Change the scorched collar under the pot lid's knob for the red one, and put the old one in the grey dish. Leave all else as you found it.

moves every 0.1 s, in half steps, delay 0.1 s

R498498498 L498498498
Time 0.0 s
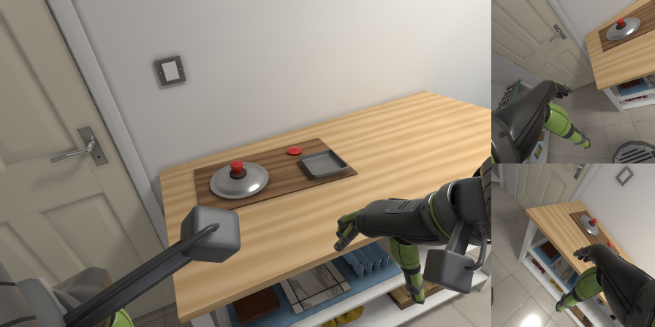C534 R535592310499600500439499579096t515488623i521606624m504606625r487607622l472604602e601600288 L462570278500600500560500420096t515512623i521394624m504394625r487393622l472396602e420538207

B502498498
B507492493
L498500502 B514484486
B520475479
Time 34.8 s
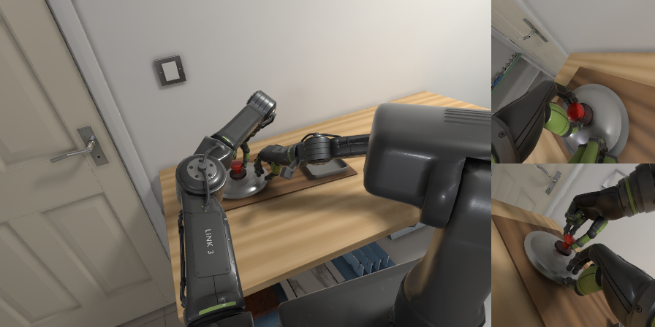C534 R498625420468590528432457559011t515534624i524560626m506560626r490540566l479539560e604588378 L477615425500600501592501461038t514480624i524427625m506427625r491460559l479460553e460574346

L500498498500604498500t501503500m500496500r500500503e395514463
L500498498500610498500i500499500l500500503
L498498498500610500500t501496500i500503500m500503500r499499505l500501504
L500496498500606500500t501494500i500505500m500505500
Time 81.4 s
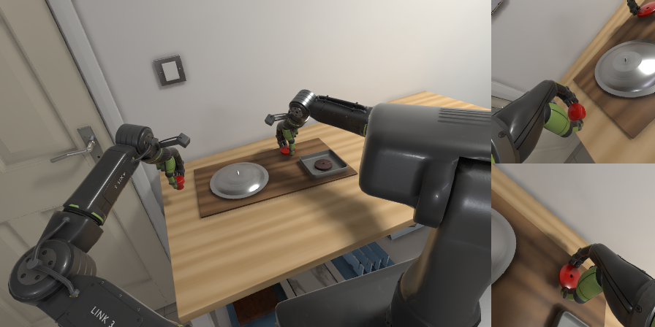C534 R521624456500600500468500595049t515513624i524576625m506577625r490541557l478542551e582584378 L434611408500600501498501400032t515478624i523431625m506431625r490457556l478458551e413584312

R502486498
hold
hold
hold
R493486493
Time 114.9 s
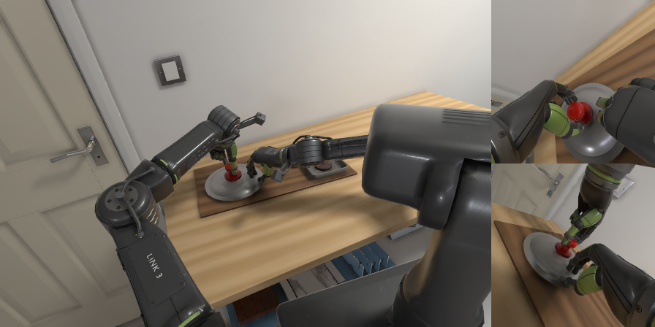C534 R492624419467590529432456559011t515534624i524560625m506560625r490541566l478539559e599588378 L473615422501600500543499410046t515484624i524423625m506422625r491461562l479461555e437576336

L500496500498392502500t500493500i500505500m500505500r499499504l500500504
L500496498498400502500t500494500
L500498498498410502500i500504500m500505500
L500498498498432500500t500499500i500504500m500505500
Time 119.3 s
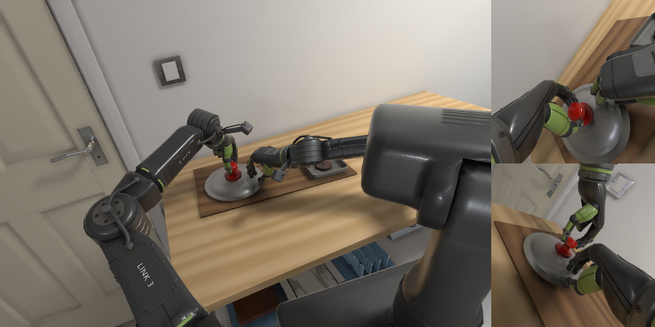C534 R492624419467590529432456559011t515534624i524560625m506560625r490541566l478539559e600588378 L473615423500600500481500402032t516478624i524430625m506431626r490460559l479460553e431581333

L502502498498448498500t500504500i500496500m500496500
Rt501484502 L502500498498414500500t500506500i500494500m500492499r500500502l501500501
L500498500500398500500i500494500m500493499r500500503l500500502
L500496500500392500500t500502500i500496500r500499503
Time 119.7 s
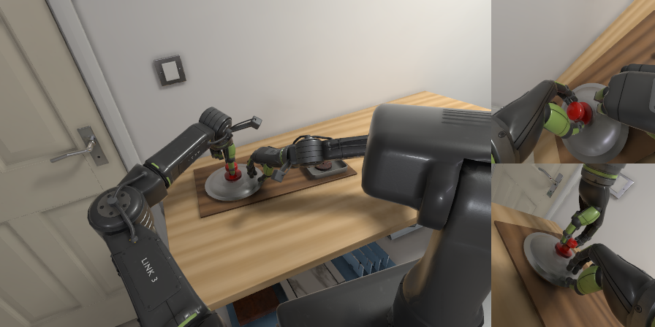C534 R492624419467590529432456559011t515534624i524560625m506560625r490541566l478539559e599588378 L473615422501600500524499403043t515483624i524425625m506425626r490460561l479460555e434578334

L500498500498388502500i500499500m500499500r500499503e592470543
L500498500498392502500t500494500i500505500m500505500r500500503l500501503
L500496500498400502500i500505500m500505500
L498498498498410502500i500505500m500505500
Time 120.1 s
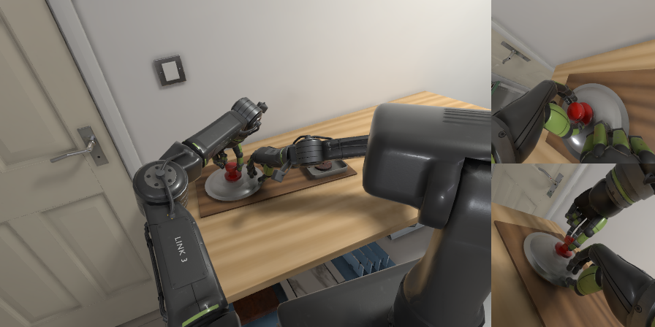C534 R492625419467590529432456559011t515534624i524560625m506560625r490541566l478539559e599588378 L473615423501600500587499451042t515481624i524425625m506424625r491459565l478461558e451572343

L499498496498434502500t499500500i500505500m500505500
L499498496498468500500t500501500i500505500m500505500
L500498498i500505500m500505500
L500498498500500500500t500498500i500501500m500501500
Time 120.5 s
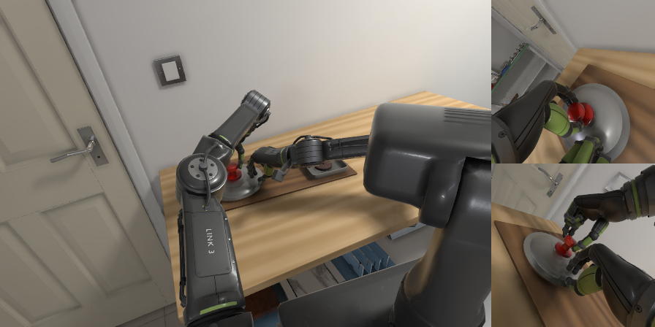C534 R492625419467590529432456559011t515534624i524560625m506560625r490541566l478539559e599588378 L473615423501600500599499488036t515480624i524430626m506429625r491460566l478461559e467575349

Lt501491499i499503499m500503499r500500499l501499499
L502500500500522500500t501485497i499506498m500505498r500500497l501499498
L500500500500556500500t501483496i499509498m500508497l501499497
Rt500484503 L498498498502582500500t501488497i499508498m500507497r500500497
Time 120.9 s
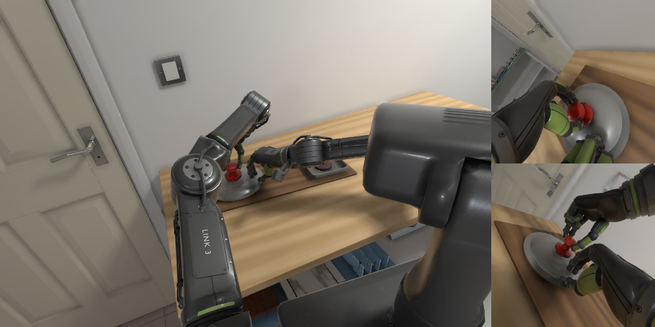C534 R492625419467590529432456559011t515534624i524560625m506560625r490541566l478539559e599588378 L473615423500600499597500476033t515477624i524430625m506430625r491460564l479461558e466574348

L498500498502598498500t501489498m500507498r500500497l500500498
L500500500500606498500l500500498
L500500500500608500500t500487497i499508498r499500497l500500498
L502500498502606500500t500485497i499509498m500507498r499500497l500499498
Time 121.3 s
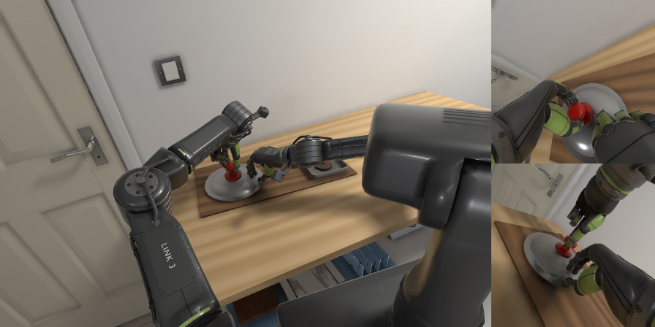C534 R492624419467590529432456559011t514534624i524560625m506560625r490541566l478539559e599588378 L473615423500600499554499416032t516478624i524430625m506431625r491460561l479460555e445572339

L502500498502604498500t500483496i499510498m500508497l500499498
L500502498500596498500t500487498i499508499m500507498
L500500500500564498500t500495499i500503499m500503499r501500500l500501500
Lt500502500i500499500m500499500r500500501l500501501
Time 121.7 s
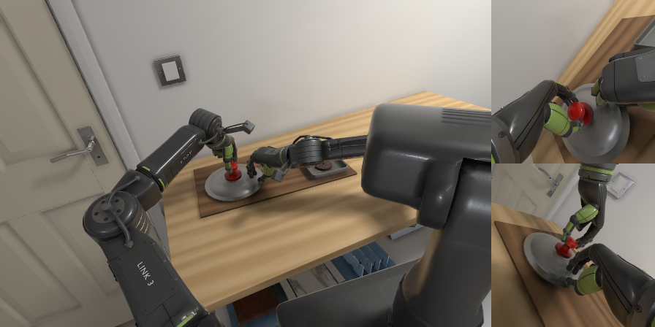C534 R492624419467590529432456559011t514534624i524560625m506560625r490541566l478539559e599588378 L473615423500600500485500401032t515477624i524430626m506430625r490460558l478459553e432580333

L500502498500472500500t500503500i500497500m500497500
L502500498500428500500t500505500i500495500m500495500
L502498500498404500500t500506500i500494500m500493500r500500502l501500502
Rt501484502 L500498500498394500500t500503500l501500504
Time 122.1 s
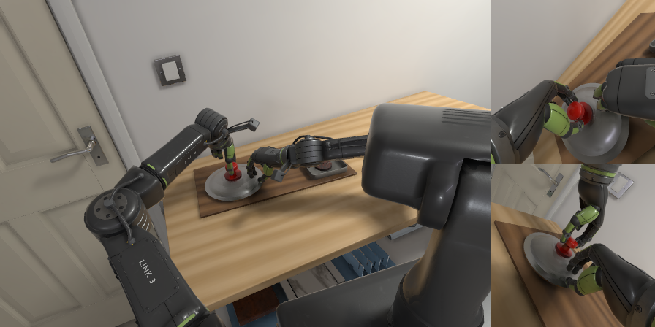C534 R492624419467590529432456559011t514534624i524560625m506560625r490541566l478539559e599588378 L473615422501600500514500401040t515481624i524426625m506426625r490460559l478460554e433578334

L500498500500390500500m500497500r500500502
L500496500500388502500t500498500i500501500m500501500r500500505l500501504
L500496500498396502500t500494500i500505500m500505500r500500505
L502498498498406502500
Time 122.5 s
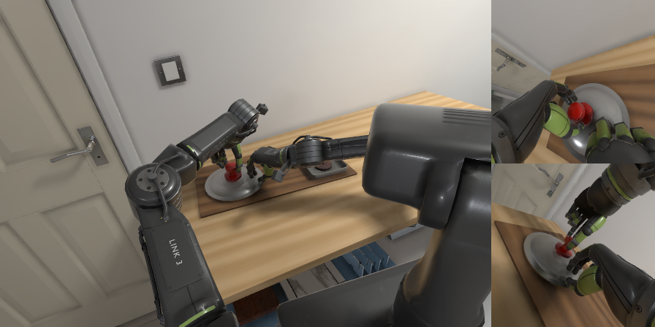C534 R492625419467590529432456559011t514534624i524560625m506560625r490541566l478539559e599588378 L473615423501600500582499443045t515483624i524423625m506423625r490460564l479461558e449572341

L500500498498418502500i500505500m500505500l500500501
L500498498498450500500t500501500i500505500m500505500
Rt501484503 Li500505500m500505500
Li500501500m500505500
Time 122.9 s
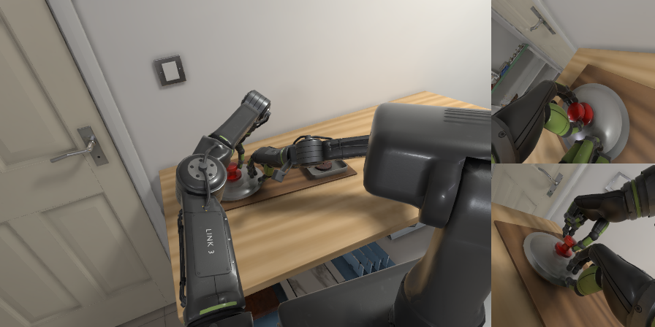C534 R492625419467590529432456559011t515534624i524560625m506560625r490541566l478539559e599588378 L473615423501600500599499488036t515480624i524429626m506429625r490460566l478461560e467575349

Lt501497500i499502500m500501500
L502500498500506500500t501490499i499505499m500503499r500500498l501499498
Rt501485503 L502500500500538500500t501484497i499508498m500506497r500500497
L500500500502572500500t501486497m500507497l501500497
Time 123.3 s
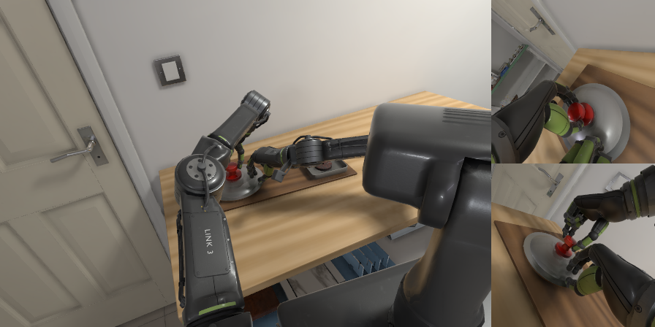C534 R492625419467590529432456559011t515534624i524560625m506560625r490541566l478539559e599588378 L473615423500600499598500482033t515478624i524430626m506430626r490460565l479461559e467575349

L500500498502592500500t501486497i499510498m500509497r500500497l501500497
L500500500500602498500r500500497
L500500500500606498500t500485497r500500497l500500498
L502500498502608498500t500483496i499510497m500509497r500500497l500500498
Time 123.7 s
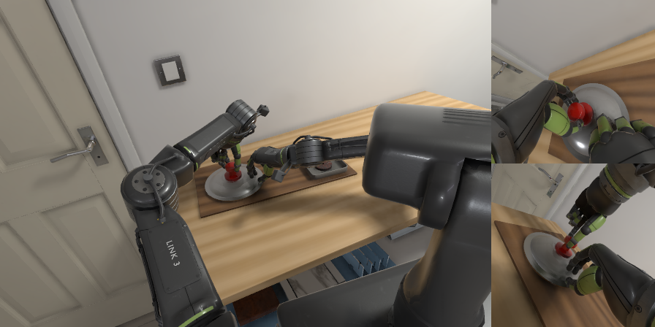C534 R492625419467590529432456559011t515534624i524560625m506560625r490541566l478539559e599588378 L473615423500600499554499416032t515478624i524431626m506431625r490460561l479461555e442573338

L502500498502604500500l500500498
L502502498500602500500r500499497l500499498
L502500498500582498500t501491499i499506499m500505499r500500499l500500499
L500500498500544498500t501499500i500501500m500501500r500500501l500500501
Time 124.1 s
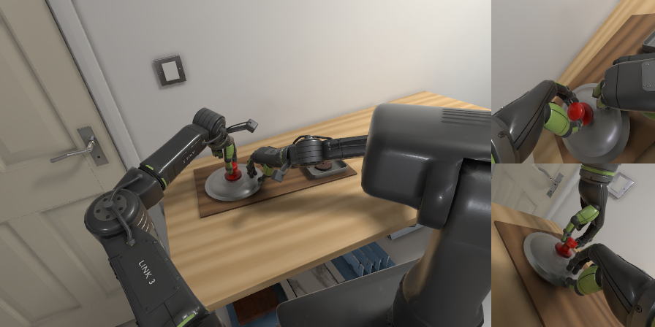C534 R492624419467590529432456559011t515534624i524560625m506560625r490541566l478539559e600588378 L473615423500600500491500400032t514477624i525431625m506431625r490460559l479460553e432579334

L500500498500498500500t501502500i500498500m500498500
L500502498500448500500t500504500i500496500m500496500
L502500498498414498500t500506500i499492500m500493500r500500502l500500502e532458509
L500498500498398500500i499492500m500493500r500500503l501501502
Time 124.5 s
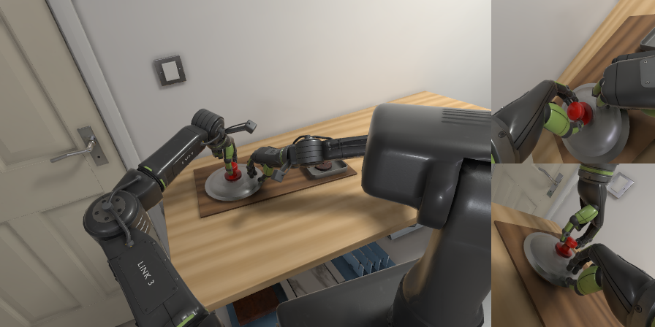C534 R492625419467590529432456559011t515534624i524560625m506560625r490541566l478539559e600588378 L473616422501600500505500400038t515480624i525427626m506427625r490460560l479460554e432579333

L500496500500392502500t500502500i499496500m500496500r500499503l500501504
L500498500500388502500r500499503
L500496500498392500500t500493500i500505500m500505500r499500504l500500503
L500498500498400500500t500494500i500505500
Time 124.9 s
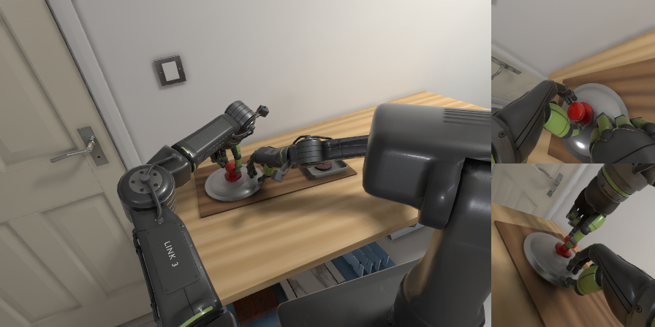C534 R492625419467590529432456559011t515534624i524560625m506560625r490541566l478539559e599588378 L473615423501600500576499435047t515484624i524422626m506422626r491459564l478461558e446572340

L500498498498410502500i500505500m500505500
L500498498498434502500t500501500i500506500m500505500
L502500498498468500500t501501500i500506500m500505500
Li500506500m500505500
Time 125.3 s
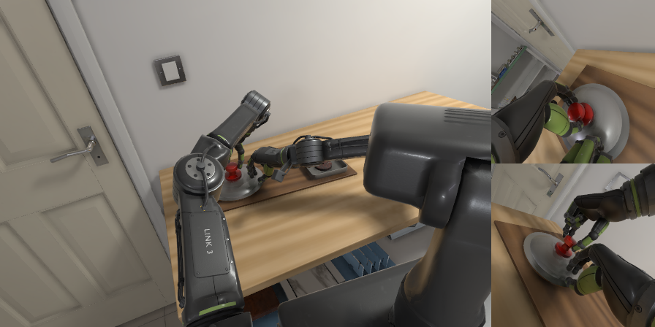C534 R492625419467590529432456559011t515534624i524560625m506560625r490541566l478539559e599588378 L473615423500600500599500487036t514480624i524428626m506428626r490460566l479461559e466574348

L500500498500500500500t501497499i500502499m500502499
Rt500484502 Lt501489498i499504498m500504498r500499498l500499498
L502500498500522500500t501483497i499507498m500506497r500500497l501500497
L500498498500558500500t501483497i499509498m500508497
